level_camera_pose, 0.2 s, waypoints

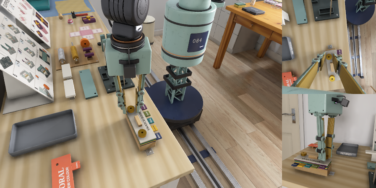R -32 467 447, 0 100 0, 99 0 10, 33. Camera 552, 1 68 74, 100 -1 0
R492617362500600500599500510033

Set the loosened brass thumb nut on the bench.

R492617362500600500599500510016
